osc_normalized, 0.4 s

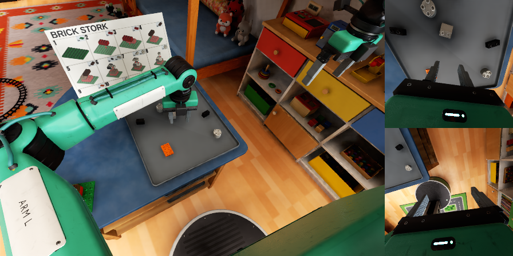R 422 -331 306, 0 0 -100, 0 -100 0, 110. L 565 44 84, 0 -1 -100, -23 -97 1, 48. Base. Camera 199 184 607, 49 -27 -83, -37 -92 8

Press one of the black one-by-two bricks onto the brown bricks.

[0.001, -0.002, -0.001, 0.000, 0.000, 0.000, -1.00, 0.154, -0.469, -0.054, -0.001, 0.004, 0.466, 0.13, 0.000, 0.000, 0.000]
